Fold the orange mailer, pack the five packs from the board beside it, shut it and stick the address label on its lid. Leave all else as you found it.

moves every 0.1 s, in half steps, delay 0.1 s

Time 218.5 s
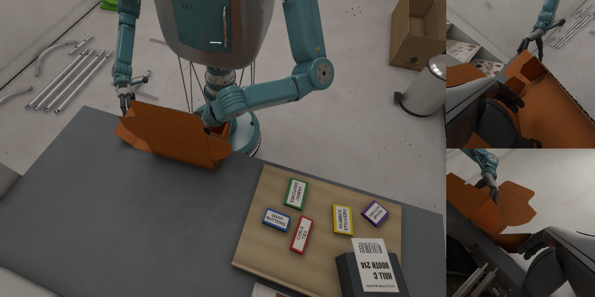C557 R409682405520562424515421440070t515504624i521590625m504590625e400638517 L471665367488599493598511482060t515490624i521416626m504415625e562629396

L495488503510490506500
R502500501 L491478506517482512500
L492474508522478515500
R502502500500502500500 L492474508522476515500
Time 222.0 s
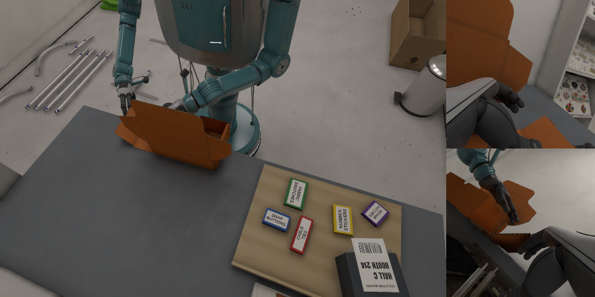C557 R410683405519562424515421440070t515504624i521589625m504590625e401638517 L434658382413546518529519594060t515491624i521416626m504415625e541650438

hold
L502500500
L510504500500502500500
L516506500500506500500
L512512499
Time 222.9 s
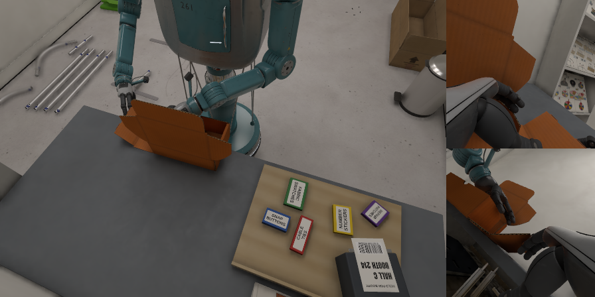C557 R410683406519562424515421440070t515504624i521589625m504590625e401638517 L436661382414546520532519593060t516490624i521416626m505415625e545650435

L521512495t496501500m499501500
L527508493t494502500
L529508491t493503500
L529510491t492504500
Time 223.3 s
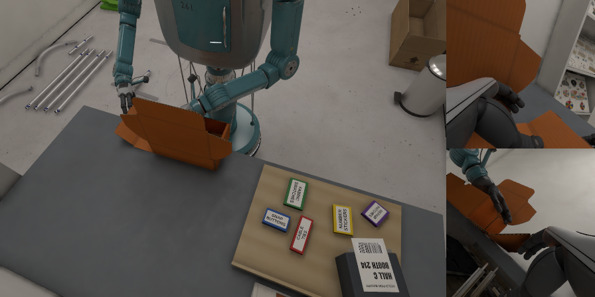C557 R410683406519562424515421440070t515504624i521589625m504590625e401638517 L440662380414546520532519593057t519488624i521416626m505416625e549649434

L527510491t492504500m499500501
L517508496t491504500
Lt490503499
Lt490501499
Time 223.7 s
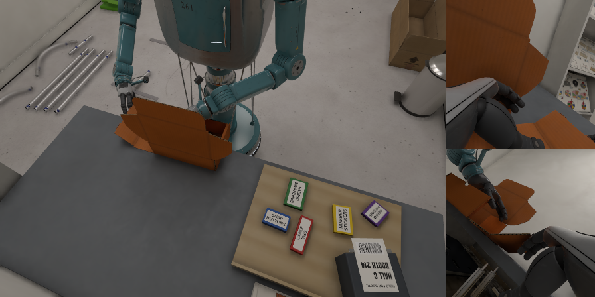C557 R410683406519562424515421440070t515504624i521589625m504590625e401638517 L444662379414546520532519593061t518492625i521416626m504415626e554649432

hold
hold
R516478496507486502500 Lt490500499m499500499
R529456493514472505500
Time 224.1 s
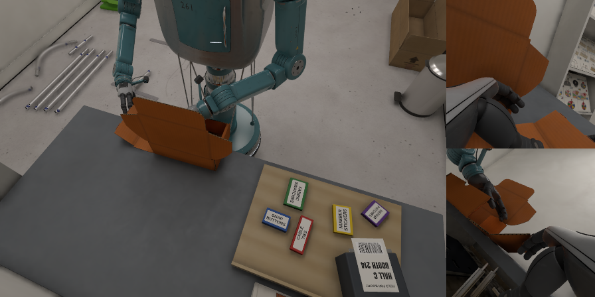C557 R410682406520562424516422440070t515504624i521589625m504590625e398637517 L444662379414546520532519593062t517492625i521416626m504415626e553649432

R529452491518468506500 Lt490499499
R520460489516468506500
R516462488516466508500
R515464486516466508500 Lt489499498
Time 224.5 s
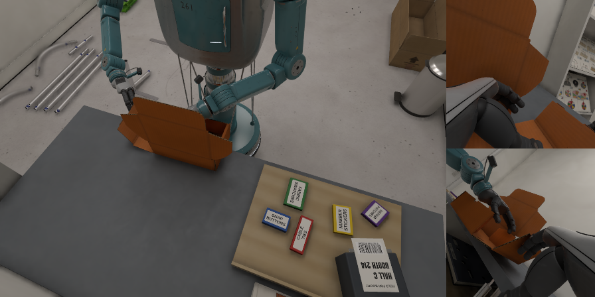C557 R416674404531570436531429437070t515504624i521589625m504590625e382628513 L444662379414546520532518593061t516492625i521416626m504415625e553649432

R519466483514466509500i500501500 Lm500501500
R522466482513466509500
R524468480513466511500
R526472479513466511500
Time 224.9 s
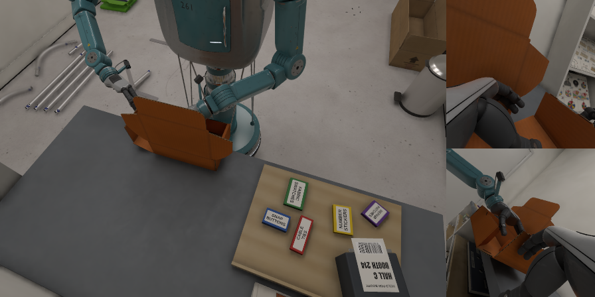C557 R421666402540580455554440441069t515504624i521588625m504590625e363611494 L444662379414546520532518593059t515490624i521416626m504416625e553649433

R529476476513466511500i501502500 Lm500499500
R535480475511466512500
R542484471509466512500i501503500
R542488471509470512500 Lt490501500
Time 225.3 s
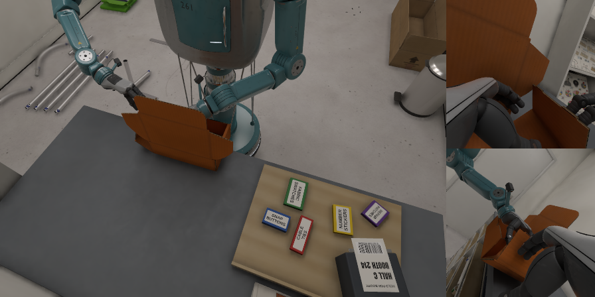C557 R426662398541586470570449450070t515504624i521588625m504590625e360605481 L444662379414546520532518593059t515490624i521416626m504416625e553649433

R528494481506482509500
hold
R501500498500498502500 Lm499498500
R501500498i501499501 Lt491499499
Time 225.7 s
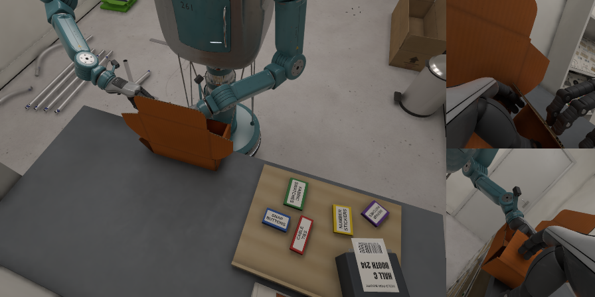C557 R431661395539590480580456459071t515504624i521591625m504590625e361603471 L444662379414546520532518593060t515492625i521416626m504416625e553649433

hold
hold
R500516498500496502500i501498500 L507512496m500499501
R501528494503490505500 L513512495
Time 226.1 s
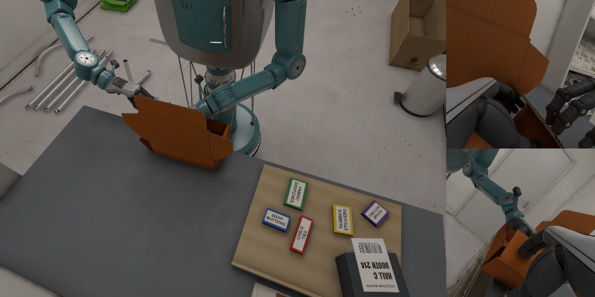C557 R432660395539590480580456459071t515504624i521591626m504590625e361603470 L444662379414546520532518593060t515491625i521416626m504416625e553649433

R504532493503490505500i500498500 L515512492
R507534494i499496500 L515512492
R491532506500508502500i499495500 Lt496501499
R476524518500522498500i499493500 Lt501501500m497501500
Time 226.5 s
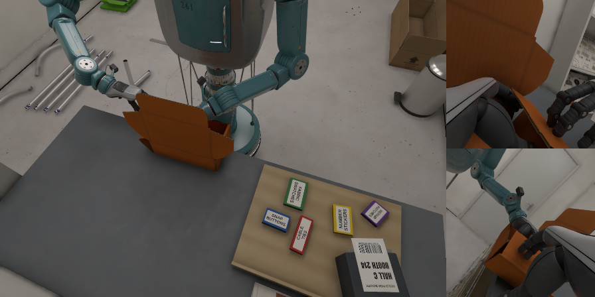C557 R432664394540590482582456464072t515504624i522594625m504590625e363606468 L447663378414547520532519593059t507490624i520417626m506414626e556648431

R470512522497528495500 Lt503501500i502499500m497501500
R474498519492528492500i500496500 Lt504501500m497501500
R476496518491528490500 Lt505501500m498501499
R476498518491528490500i500500501 Lt505502500i499500500m498501499
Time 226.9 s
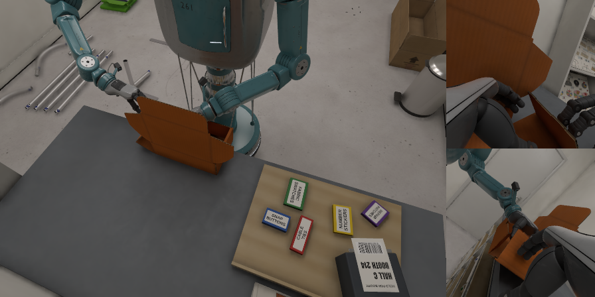C557 R427666397541587473573451452069t515504624i521586625m504590625e361607479 L447663378414546520532520593060t509490624i522416626m504415626e557648431

R476504518491528490500 Lt504502500
R478510518489528490500i500502500 L502500500t503501500m499501500
R474516519489528490500i500502500 L509480496495506495500t502501500
R472520519489526490500i500503500 L517458494490512492500
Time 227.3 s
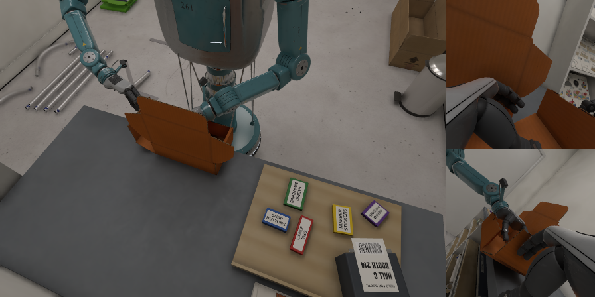C557 R422666401541582459557442442069t515504624i521586626m504590625e363611492 L447662378414546520532520593060t515491624i521416626m503416625e557648431

R481514513493518496500i500502500 L522462490483518488500
L524482490480522486500t500499500m501499500
L528494487478526485500
L528496487478526485500
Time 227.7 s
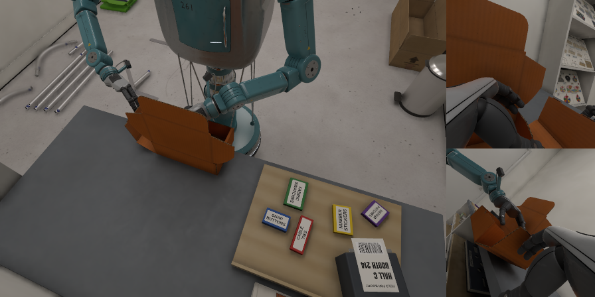C557 R418668403538578449547437438070t515504624i521589626m504590625e367616502 L452656376421556524545527585060t516491624i521416626m503416625e564643420

R500502500 L528496487478524485500m501500500
L528496489478524485500
L530496489477526483500
L528496489477526483500
